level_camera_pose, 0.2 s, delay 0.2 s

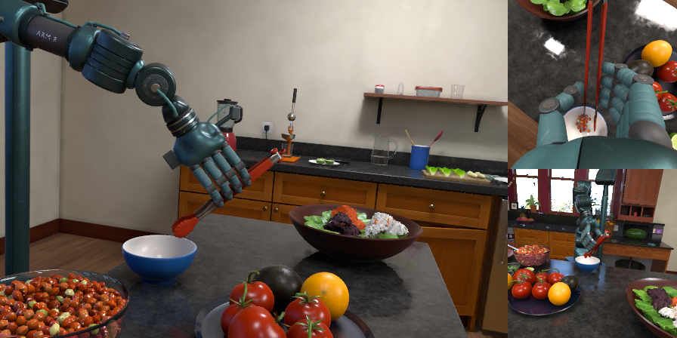R -39 174 918, 58 78 23, 37 1 -93, 22, tips 0 -21 144, 35 20 146, 12 19 146, -12 18 146, -35 17 146. Camera 371, 1 14 99, 100 -8 0
R490544479558578523537501407022t500500500i500500500m500500500r500500500l500500500

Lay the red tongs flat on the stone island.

R496548485543590507516500401007t500504499i500499500m500497499r500499499l500498499
